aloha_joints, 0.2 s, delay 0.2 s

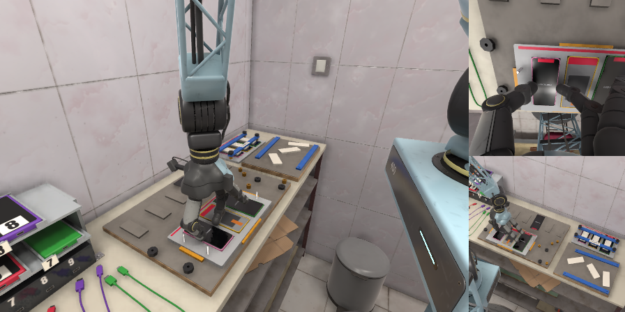R joints -36 42 -38 132 64 28 45, 526 27 52, 0 0 -100, -17 -99 0, 35, tips 0 -30 176, 30 123 159, 0 28 178, -30 121 160. Torso joints 480. Camera 309 418 447, 33 -84 -43, -93 -37 1
[-0.636, 0.731, -0.669, 2.304, 1.111, 0.485, 0.785, 0.23, 0.000, -0.030, 0.176, 0.030, 0.123, 0.159, 0.000, 0.028, 0.178, -0.030, 0.121, 0.160, 0.480]

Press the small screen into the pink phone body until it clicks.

[-0.660, 0.730, -0.698, 2.304, 1.109, 0.504, 0.789, 0.21, 0.000, -0.027, 0.176, 0.030, 0.125, 0.156, 0.000, 0.026, 0.178, -0.030, 0.126, 0.156, 0.480]
